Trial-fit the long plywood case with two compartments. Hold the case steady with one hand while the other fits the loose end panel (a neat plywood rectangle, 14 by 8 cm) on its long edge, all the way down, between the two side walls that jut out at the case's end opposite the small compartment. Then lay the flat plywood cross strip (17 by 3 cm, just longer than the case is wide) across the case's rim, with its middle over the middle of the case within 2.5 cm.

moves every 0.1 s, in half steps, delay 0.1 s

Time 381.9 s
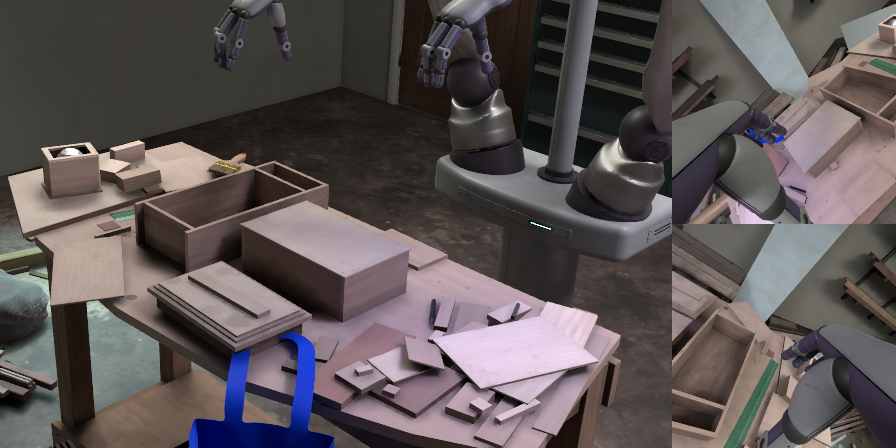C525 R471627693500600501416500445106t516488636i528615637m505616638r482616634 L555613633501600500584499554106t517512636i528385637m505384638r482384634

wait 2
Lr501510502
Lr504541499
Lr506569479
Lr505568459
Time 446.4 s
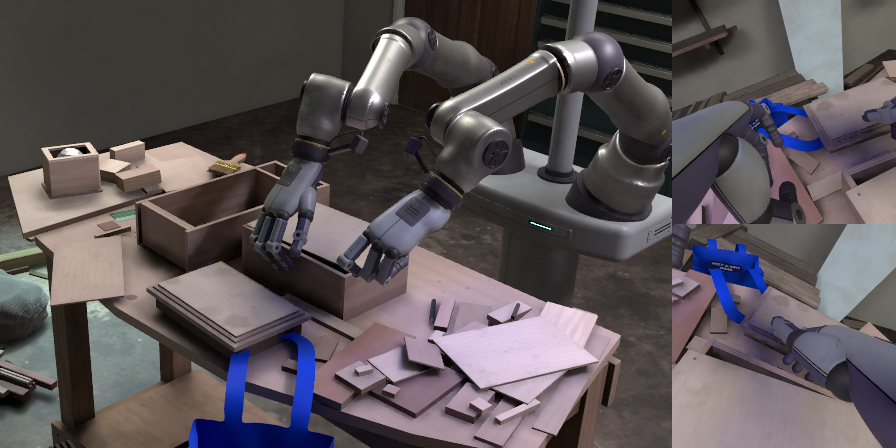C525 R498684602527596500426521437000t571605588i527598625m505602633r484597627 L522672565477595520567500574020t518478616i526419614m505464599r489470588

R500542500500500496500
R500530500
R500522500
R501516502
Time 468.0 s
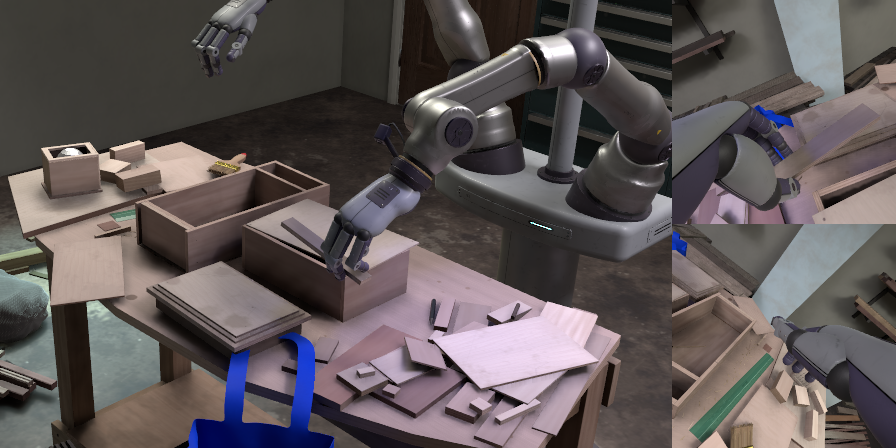C525 R459639710496600496428495431000t571605588i527598625m505603633r484597627 L512670573480597516566501575022t515467637i524428638m506428639r489456622

L462480566492504490500
L457484579492504490500
L453490585492504492500
L451496590492504492500
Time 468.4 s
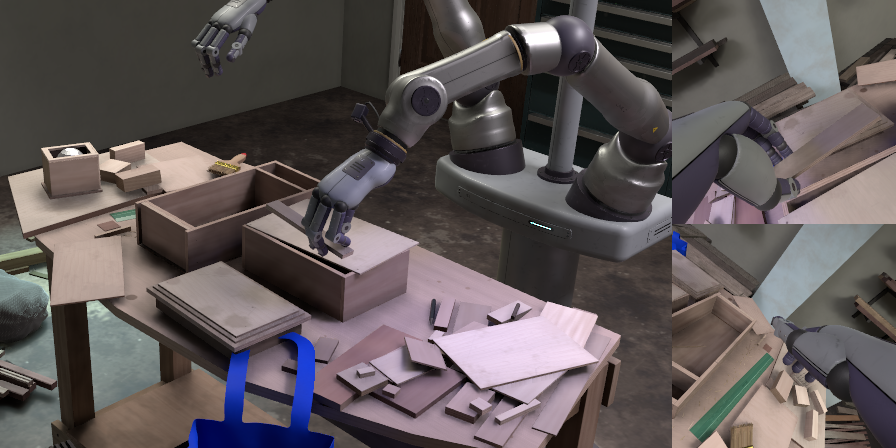C525 R459639710496600496428495431000t571605588i527598625m505603633r484597627 L505666586486598512568501573022t515467637i524428638m505428639r489456622

L451500590495502493500
L448500593495502493500
L449500591495504493500
L449500591495504493500
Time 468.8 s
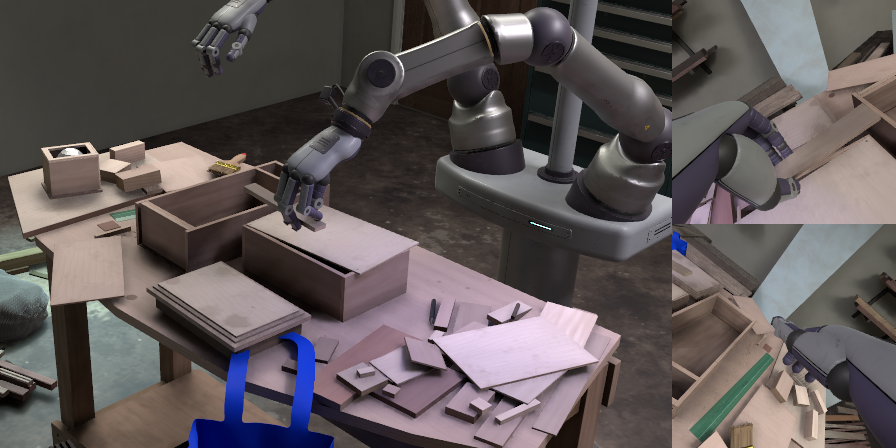C525 R459639710496600496428495431000t571605588i527598625m506603633r484597627 L494666606492599507570501571022t515467637i524428638m506428639r489456622

L450500592492504492500
L450500592492504492500
L451500590495504493500
L456508581496502495500
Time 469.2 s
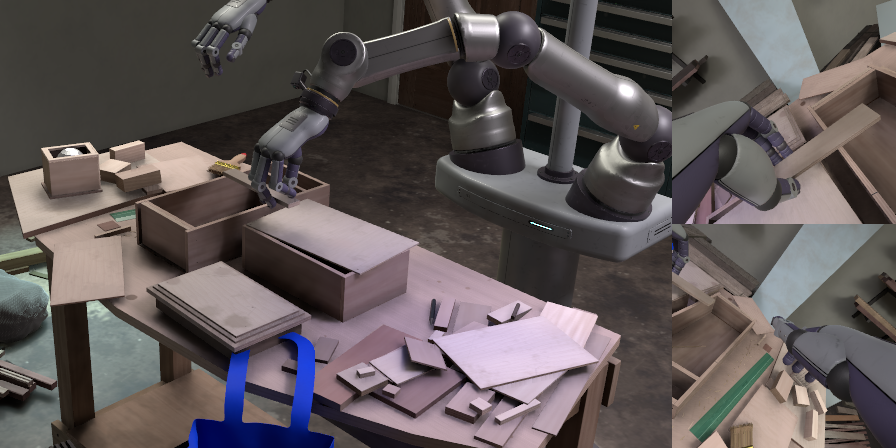C525 R459639710496600496428495431000t571605588i527598625m506603633r484597627 L483666625498600502572500569022t515467637i524428638m505428639r489456622

L461516568497502497500
L467524557
L472528548
L479524537
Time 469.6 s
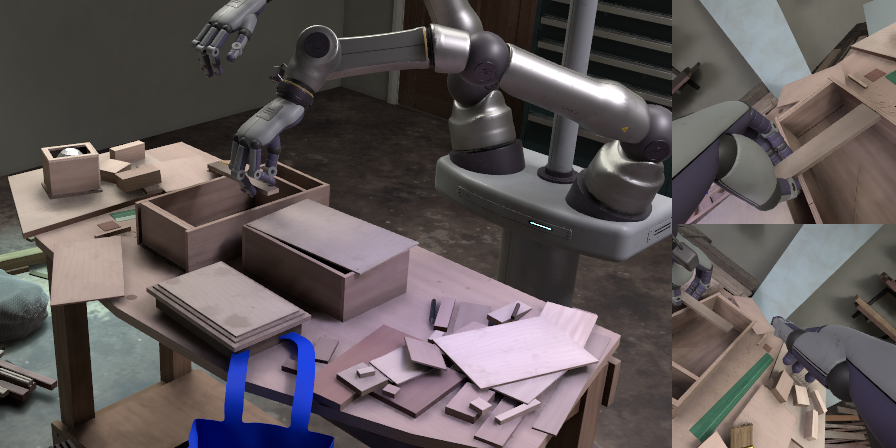C525 R459639710496600496428495431000t571605588i527598625m506603633r484597627 L474669641500600500573500568022t515467637i524428638m505428639r489456622

L486518528
L493510514
L497504503
hold
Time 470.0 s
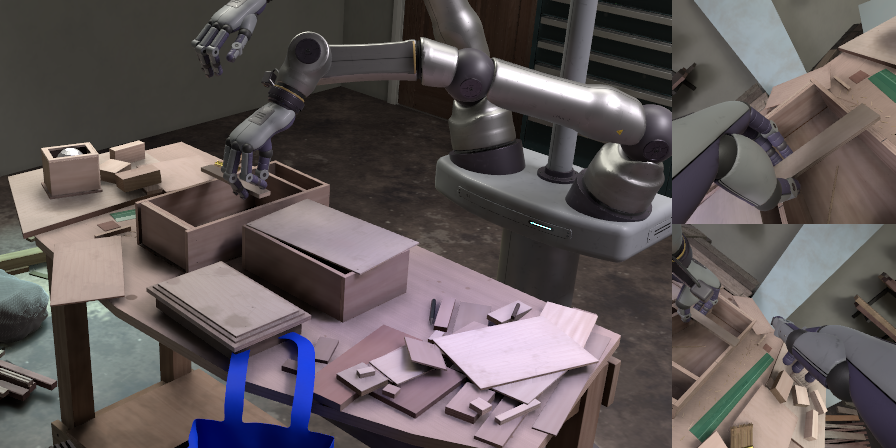C525 R459639710496600496428495431000t571605588i527598625m506603633r484597627 L471673647500600500573500568022t515467637i524428638m505428639r489456622

hold
hold
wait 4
L501508497501502497500
L503518497503502497500
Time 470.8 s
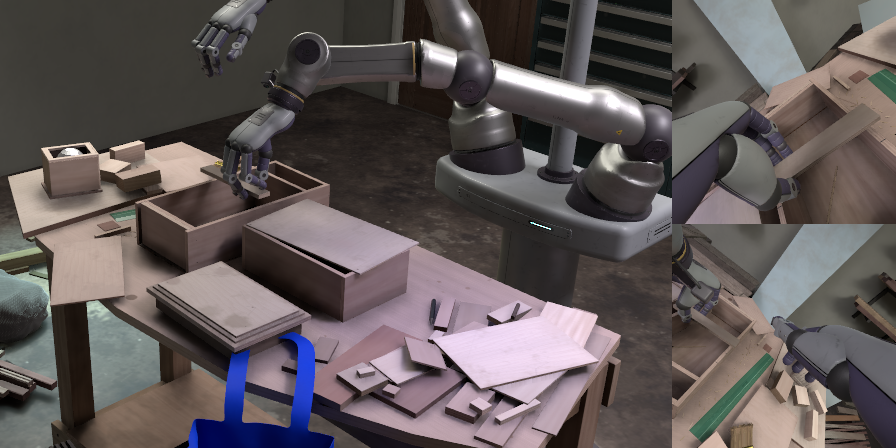C525 R459639710496600496428495431000t571605588i527598625m505603633r484597627 L471673647500600500573500568022t515467637i524428638m505428639r489456622

L501520497503502497500
L499514498
L499510498
L499508498
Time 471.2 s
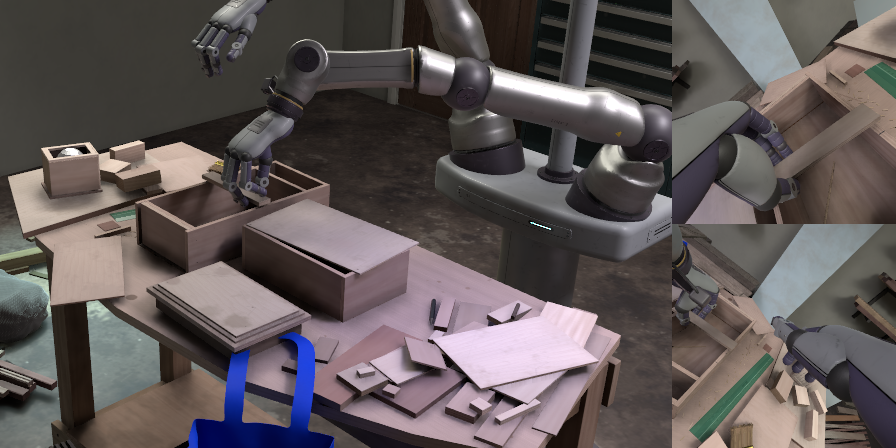C525 R459639710496600496428495431000t571605588i527598625m506603633r484597627 L471677647502600501574498567022t515467637i524428638m506428639r489456622

hold
L500502500
hold
hold
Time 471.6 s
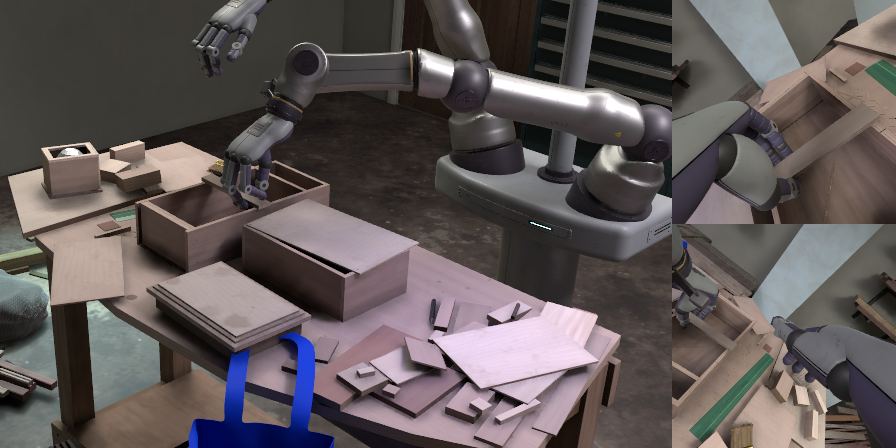C525 R459639710496600496428495431000t571605588i527598625m505603633r484597627 L471678647502600501574497567022t515467637i524428638m505428639r489456622

Lt504508501i500498500m500498500r500504497
Lt504510501
Lt505510501i500498500r500504497
Lt500508500i500498499m500498499r500504497
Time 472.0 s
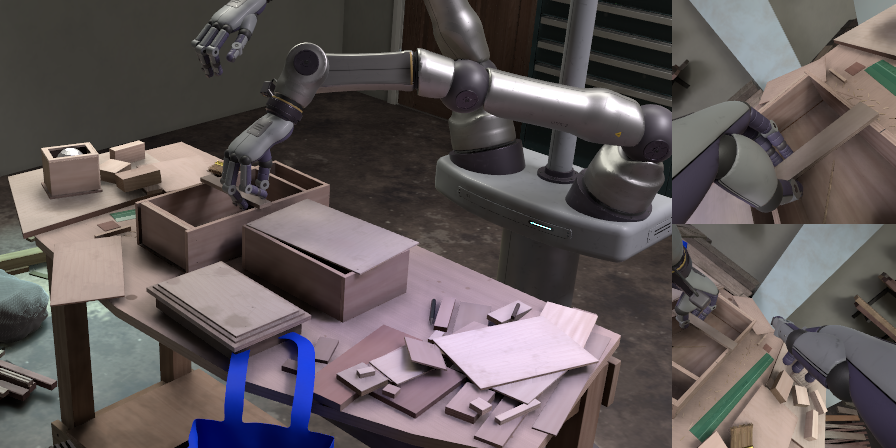C525 R459639710496600496428495431000t571605588i527598625m505603633r484597627 L471678647502600501574498567029t518473638i524427638m506427639r489459620

Lt498506500i500497500m500498500r500503497
Lt497505499i500496500m500498499
Lt497504499i500495500m500498499r500501498
Lt499502499i500496500m500498499r500501498
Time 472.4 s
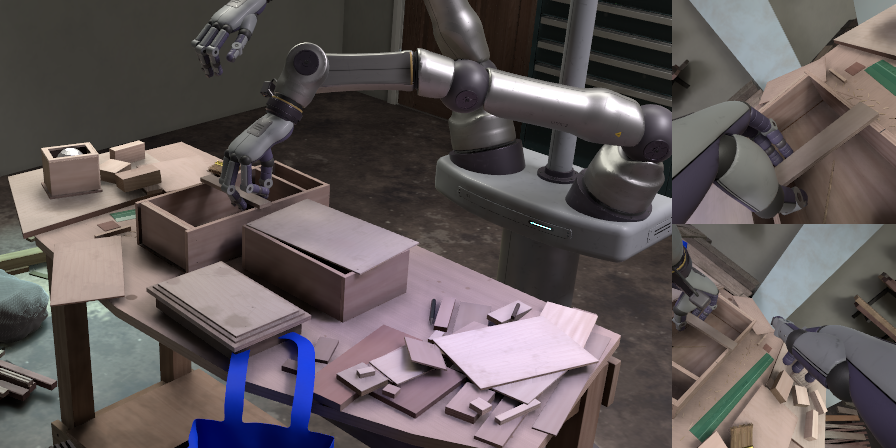C525 R459639710496600496428495431000t571605588i527598625m505603633r484597627 L471678647502600501574498567041t518481638i525424637m505425639r489463617

Lt499500499i500495500m500498499r500501498
Li500495501m500497500r500501498
Lt500499500m500497500r500501498
Lm500496500r500501498
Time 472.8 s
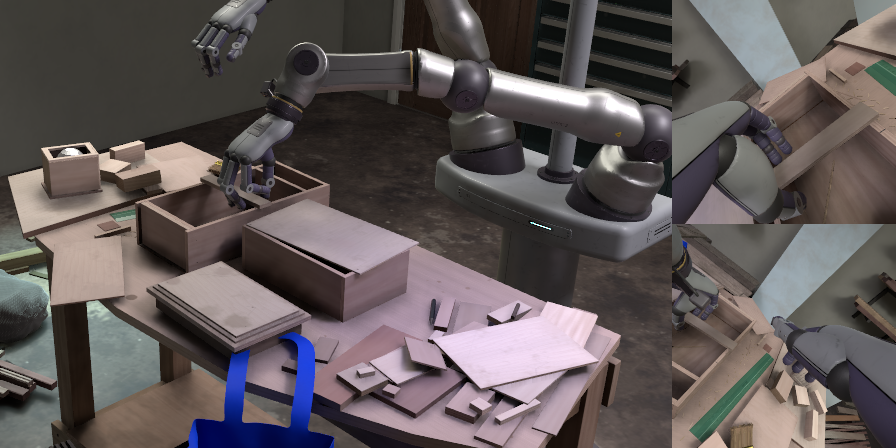C525 R459639710496600496428495431000t571605588i527598625m506603633r484597627 L471678647502600501574498567046t516483637i525417638m506422637r489464614

L500498500m500496500r500501498
L499486498500500504500m500496500r500501498
L502474495499500509500m500497500
L506468493499500513500m500498500
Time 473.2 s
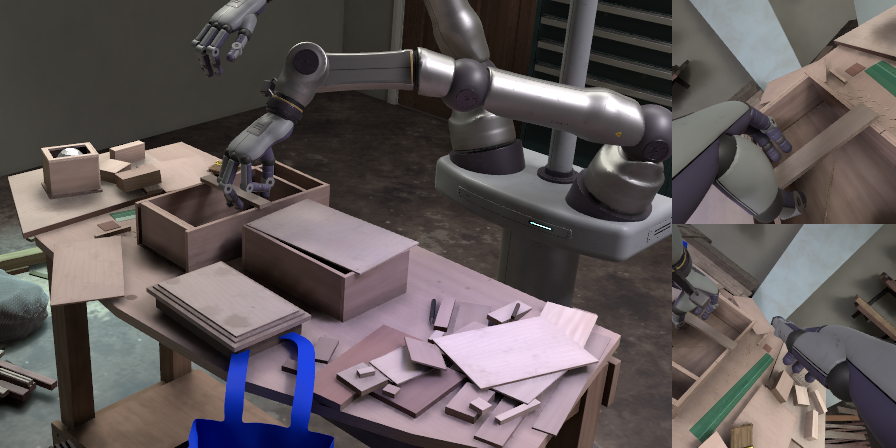C525 R459639710496600496428495431000t571605588i527598625m505603633r484597627 L471677647502600501574498567049t516482637i525415638m506417638r489465612

L507468497499500513500
L507470497498500512500
L513468495498498512500
L527478491499498509500
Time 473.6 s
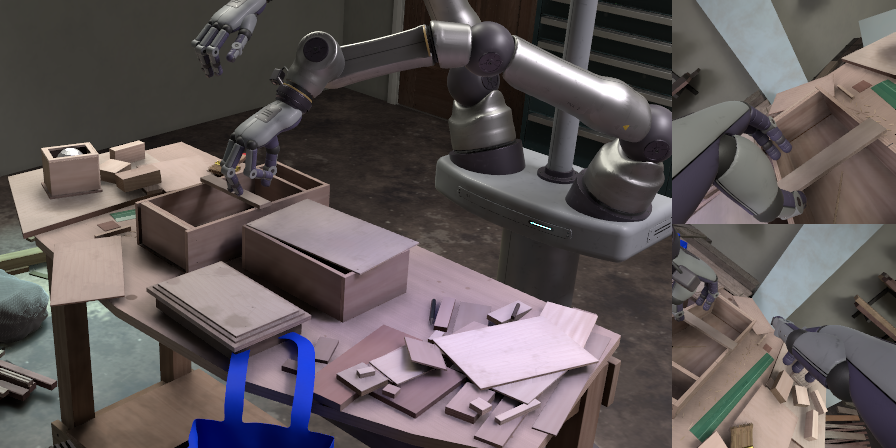C525 R459639710496600496428495431000t571605588i527598625m505603633r484597627 L472670645492600500574506567050t516482637i525415638m505415638r489465611

L547486487498498505500
L572494481498498501500
L595498478499498498500
L607500477498498496500
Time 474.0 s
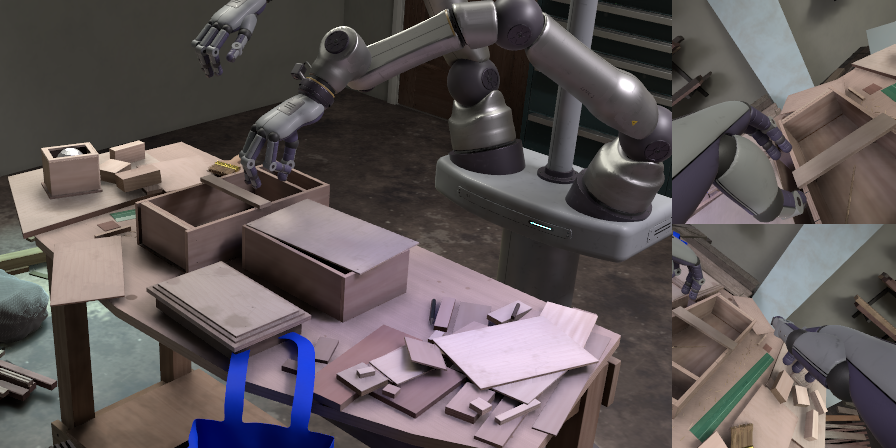C525 R459639710496600496428495431000t571605588i527598625m506603633r484597627 L482666643488599498572511568050t516482637i525415638m506415638r489465611

L612500477498498496500
L609500476498498496500
L608500474498496496500
L610500474498496496500
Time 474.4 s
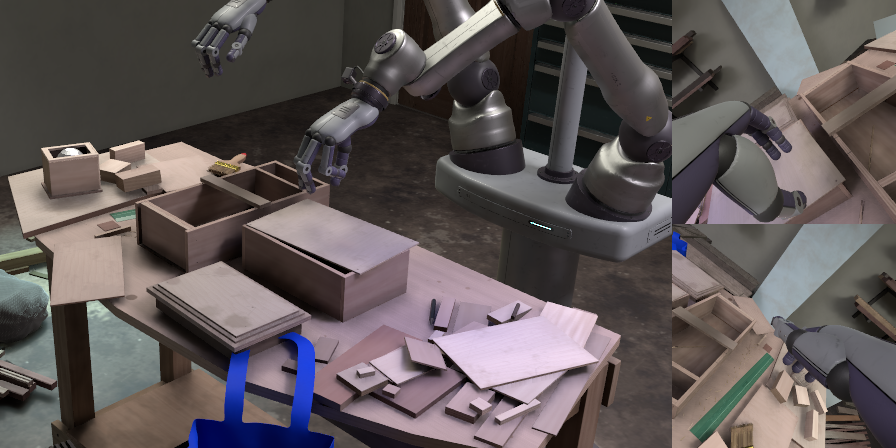C525 R459639710496600496428495431000t571605588i527598625m505603633r484597627 L506665638489599496572511569050t516482637i525415638m506415638r489465611

L608500474498498494500
L610500474498496494500
L608502472498496496500
L599512472498498496500
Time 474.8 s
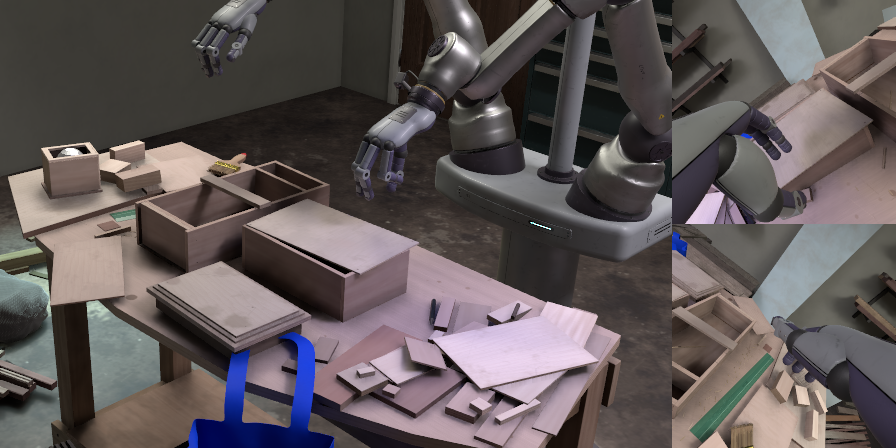C525 R459639710496600496428495431000t571605588i527598625m505603633r484597627 L530665632491599494570511571050t516482637i525415638m505415638r489465611

L587524470498498496500
L558536472
L529540477
R500500500 L510526487
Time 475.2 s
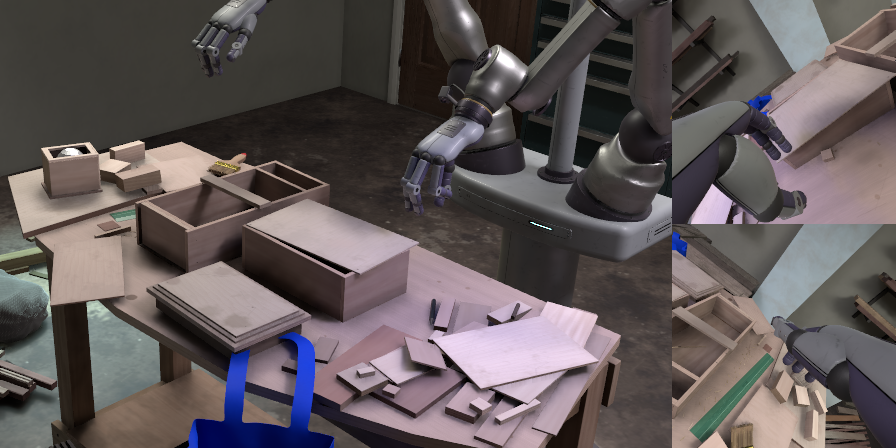C525 R459639710496600496428495431000t571605588i527598625m505603633r484597627 L549669626492599493569511571050t516482637i525415638m506415638r489465611

L503510497
hold
hold
L496518495
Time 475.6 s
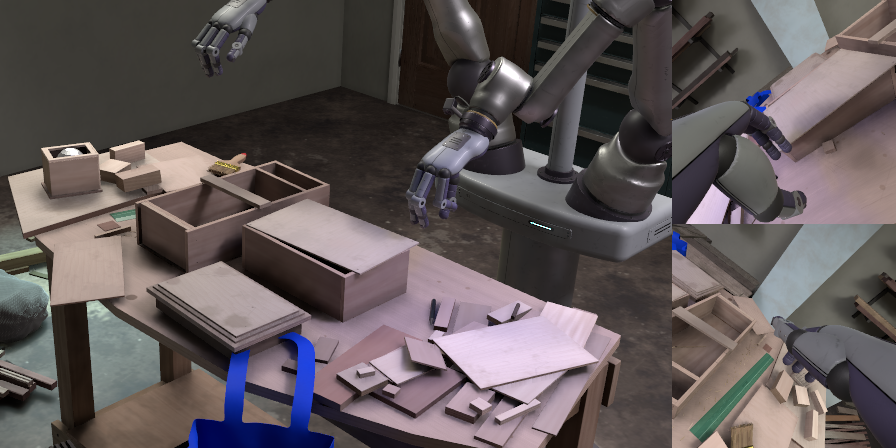C525 R459639710496600496428495431000t571605588i527598625m506603633r484597627 L550673625493599493569510571050t516482637i525415638m505415638r489465611

L492536490
L487536484
L484526483
L484514483
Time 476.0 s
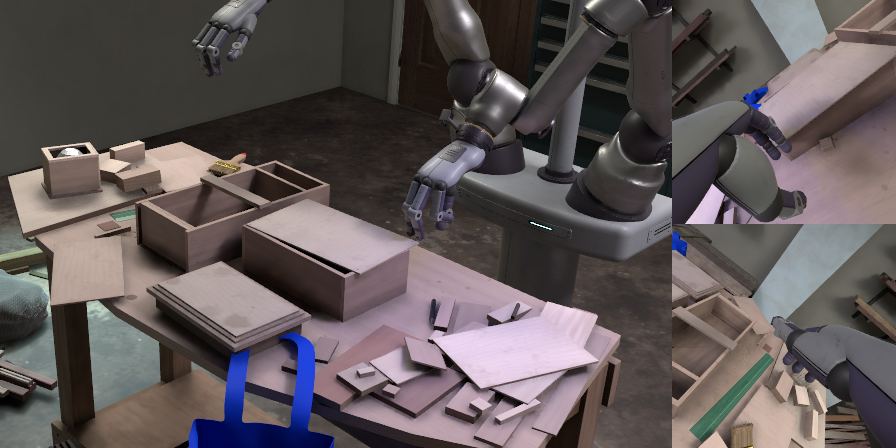C525 R459639710496600496428495431000t571605588i527598625m506603633r484597627 L549678623493599493569510571050t516482637i525415638m506415638r489465611

L486502486498502501500
L486500486
L488500486m500499501
L488500488
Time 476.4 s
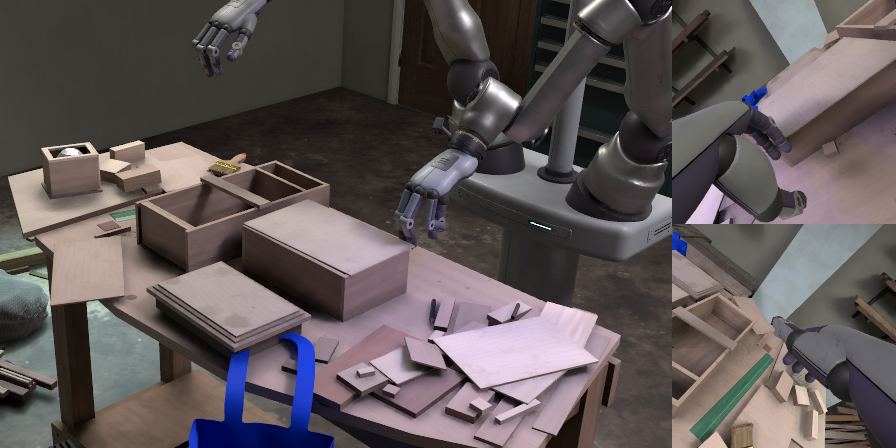C525 R459639710496600496428495431000t571605588i527598625m505603633r484597627 L545680620493599492570511571050t516482637i525415638m506415638r489465611

L492498490500502500500
L496500495
L497500499m500500499
L498500501
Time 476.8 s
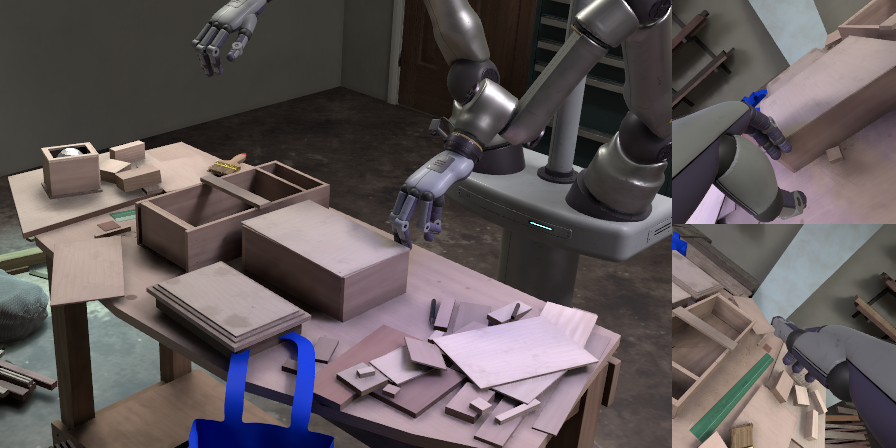C525 R459639710496600496428495431000t571605588i527598625m505603633r484597627 L544680617493599493570510570051t516482637i525415638m505415638r489465611

hold
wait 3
L501500502
hold
hold
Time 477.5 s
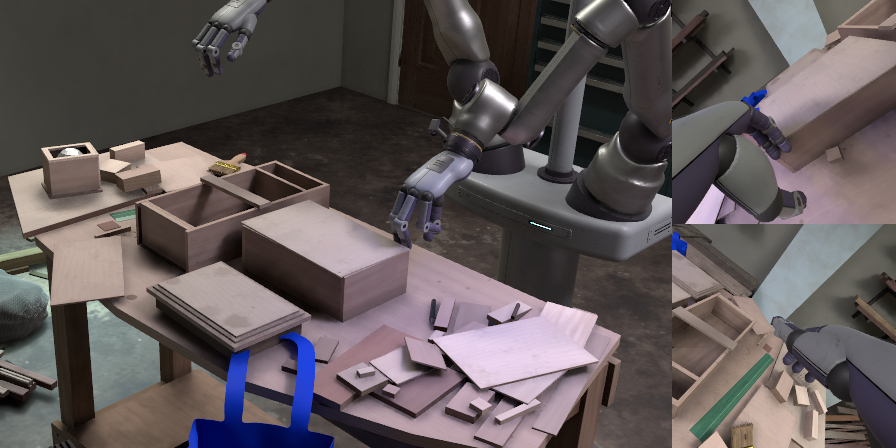C525 R459639710496600496428495431000t571605588i527598625m506603633r484597627 L543680618493599493570510570050t516482637i525415638m505415637r489465611

hold
L511492511
L523482519
L530466514
L535450505
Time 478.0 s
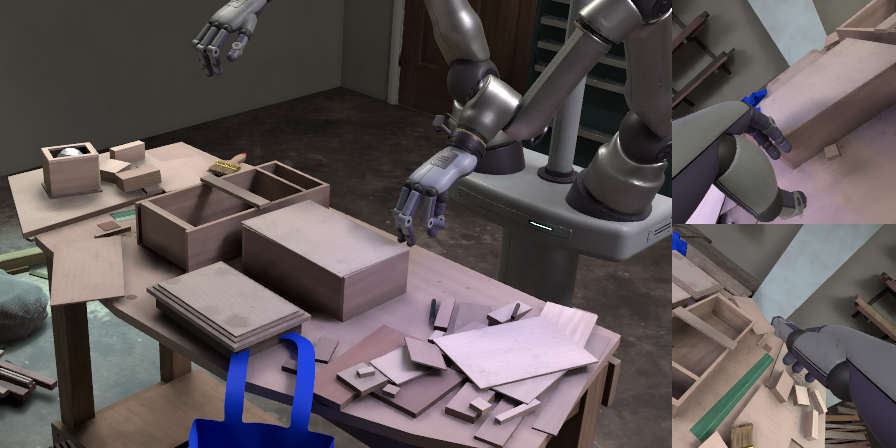C525 R459639710496600496428495431000t571605588i527598625m505603633r484597627 L546678620492599492570511570050t516482637i525415638m506415637r489465611

L540432496
L542422491
L541420489
L540424488
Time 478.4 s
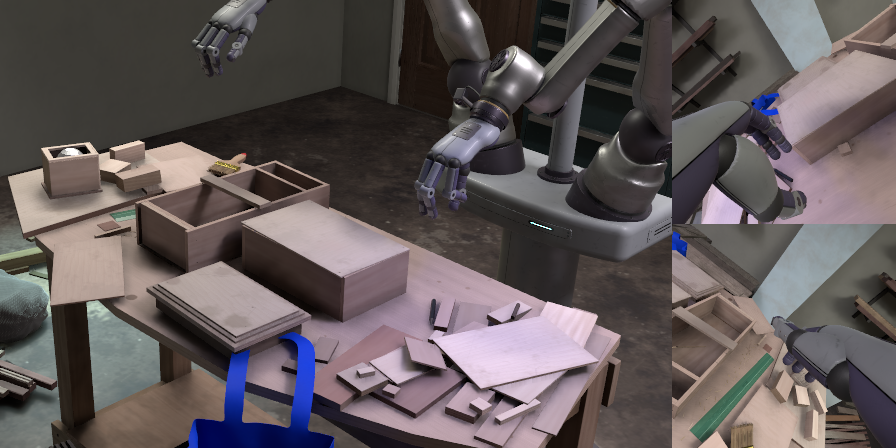C525 R459639710496600496428495431000t571605588i527598625m505603633r484597627 L554664619492599493570511570050t516482637i525415638m505415637r489465611

L531442491
L519462494
L509480496
hold
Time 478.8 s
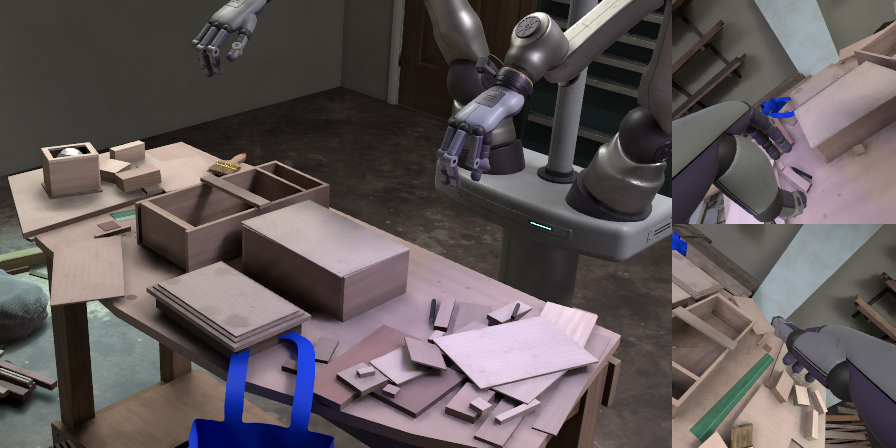C525 R459639710496600496428495431000t571605588i527598625m505603633r484597627 L561651617492599493570511570050t516482637i525415638m506415637r489465611

hold
hold
hold
hold
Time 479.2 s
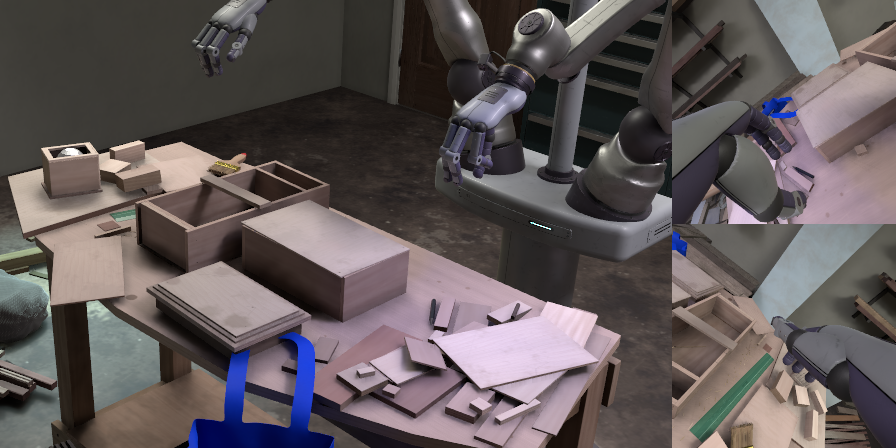C525 R459639710496600496428495431000t571605588i527598625m505603633r484597627 L561650617492599492570511570050t516482637i525415638m506415637r489465611

hold
hold
hold
hold
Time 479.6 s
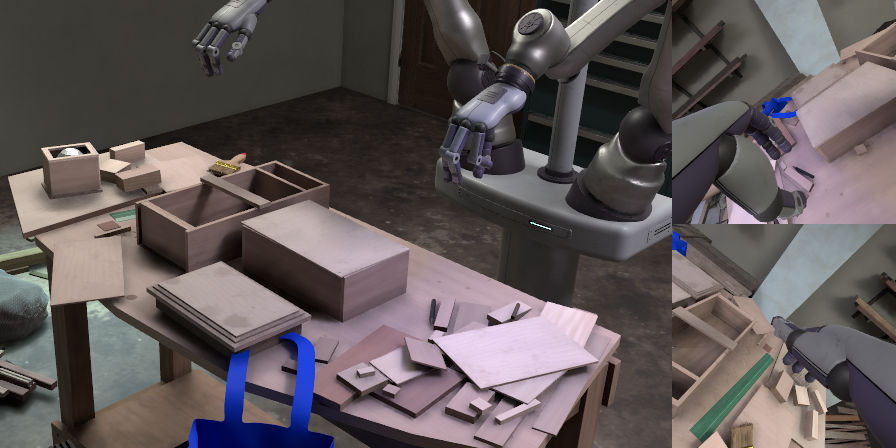C525 R459639710496600496428495431000t571605588i527598625m505603633r484597627 L561650617492599492570511570050t516482637i525415638m505415637r489465611

done
